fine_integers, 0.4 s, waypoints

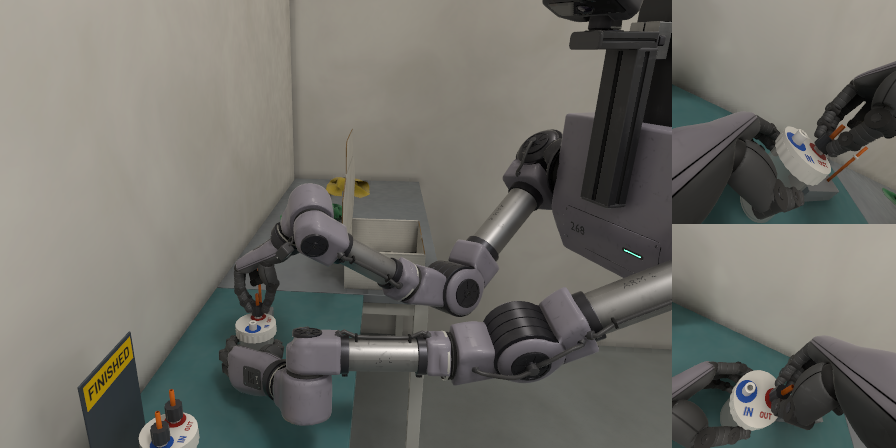R 654 -203 142, 1 1 -100, 81 -59 0, 14, tips 14 31 124, 22 61 126, 5 60 125, -12 42 57, -27 39 53. L 660 -180 73, -26 -93 -27, -96 27 -1, 56, tips 15 -13 124, 24 -84 126, 5 -85 125, -14 -84 122, -34 -77 109. Base. Camera 732 624 594, -25 -91 -33, -96 27 0
65421,-20310,14170,-27966,-14188,-169,1405,1384,3125,12403,2164,6059,12565,500,6003,12493,-1163,4159,5715,-2742,3878,5266,65980,-17990,7293,11688,-15565,8906,5591,1542,-1345,12415,2384,-8378,12552,500,-8494,12526,-1407,-8370,12151,-3442,-7732,10907,0,0,0

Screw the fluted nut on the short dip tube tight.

65337,-20204,14041,-30278,-8299,6,1,1789,5120,11692,2064,4656,12063,500,5204,12144,-1154,4201,5632,-2748,4001,5065,65722,-17914,6746,11756,-15487,8784,4104,2213,-7144,9714,2184,-4881,11749,500,-6346,12014,-1507,-7468,12045,-3403,-7723,10907,-2,-1,0
